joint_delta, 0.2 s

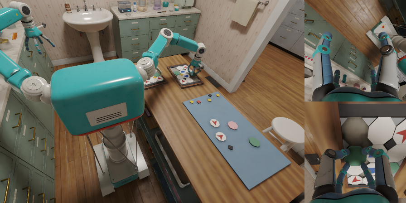R joints 95 61 122 79 73 74 24, 173 -761 48, -1 0 -100, 76 65 0, 43, tips 0 -27 123, 29 0 123, 0 29 123, -30 0 123. L joints 119 66 -93 83 -61 97 -49, 499 282 274, 0 0 -100, 0 -100 0, 126, tips 0 73 123, 73 0 123, 0 -73 123, -73 0 123. Torso joints 341. Base. Camera -598 10 768, 60 -32 -74, -41 -91 6

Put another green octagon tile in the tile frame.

R493502508497503495500485t500522489i467500482m500468483r532500483 B500500500
